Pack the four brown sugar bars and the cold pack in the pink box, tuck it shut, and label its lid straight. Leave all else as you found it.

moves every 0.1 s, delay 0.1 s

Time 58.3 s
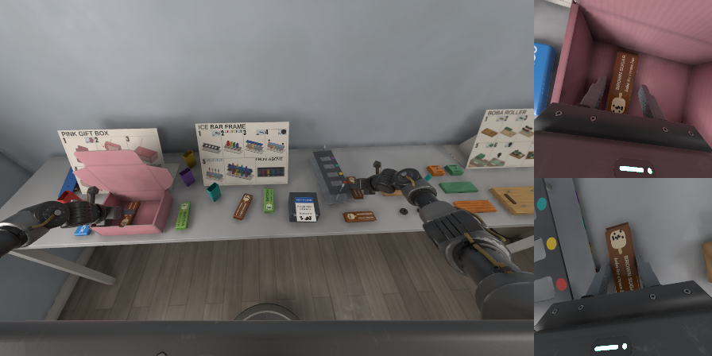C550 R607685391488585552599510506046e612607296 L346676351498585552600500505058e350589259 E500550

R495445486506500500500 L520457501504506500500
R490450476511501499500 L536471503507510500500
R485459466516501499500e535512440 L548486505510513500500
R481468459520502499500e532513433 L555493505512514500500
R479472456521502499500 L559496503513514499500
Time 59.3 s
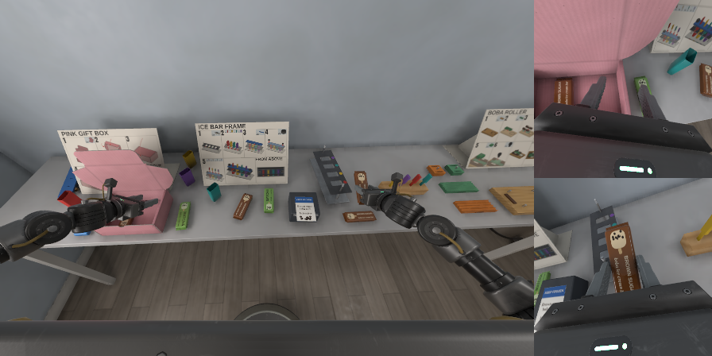C550 R593649363494554584600504505046e634613249 L386654352519566573596502474058e346582250 E500550

R481473454522503498500 L546477487514507496500e501507489
R482474455521504498500 L535480489511505496500
R484475457520503498500 L519488494
R488481466516503499500
R494489481509502499500 L500500501
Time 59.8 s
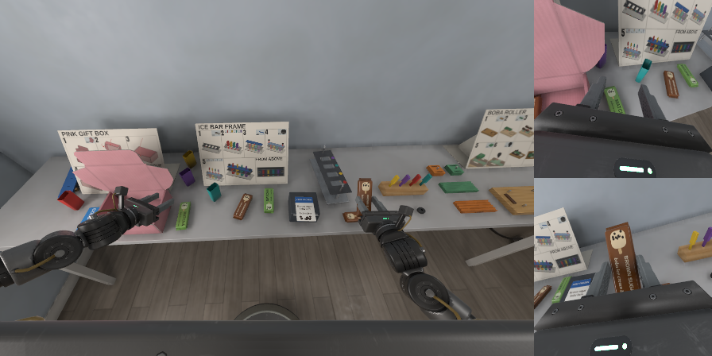C550 R584637341497523597600501502046e622623222 L405644348529550581594503465058e346585246 E500550

hold
hold
hold
hold
hold
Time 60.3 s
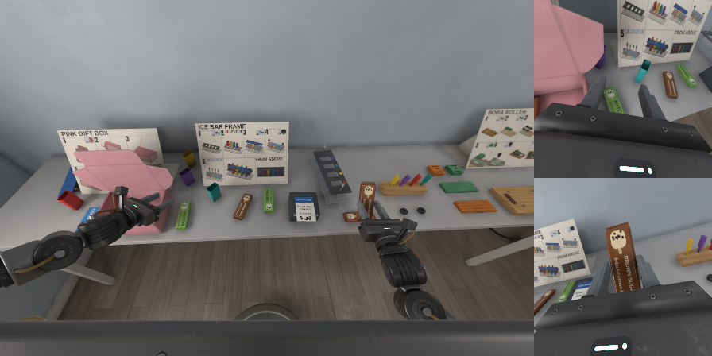C550 R582634336499515599600500501046e618625215 L405644347529550581594503465058e346585246 E500550

hold
R499500499
hold
R500500500501500500500
hold
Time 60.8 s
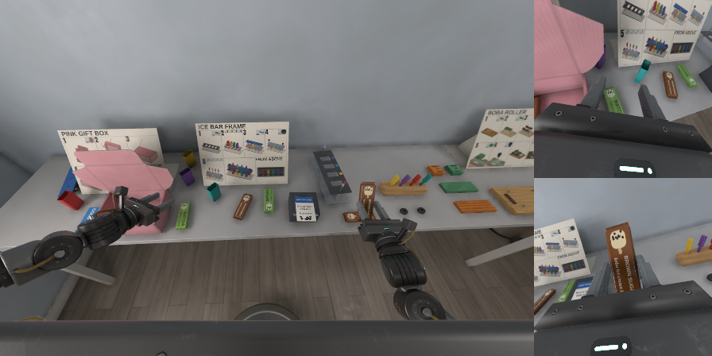C550 R582634336499515599600500501046e618625215 L405645348529550581594502465058e346585246 E500550

hold
hold
B500500496
B500500489
B499500479
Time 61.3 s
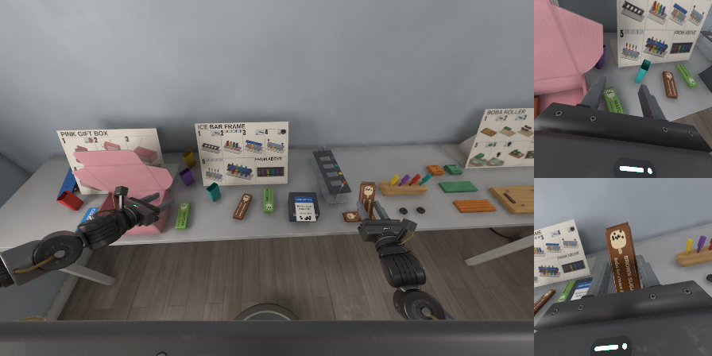C550 R582634336499515599600500501046e618625215 L405645348529550581594502465058e346585245 E500550

R501500499 L501499500 B498500470
B498500462
L502499500 B498500454
B498500447
B497500439
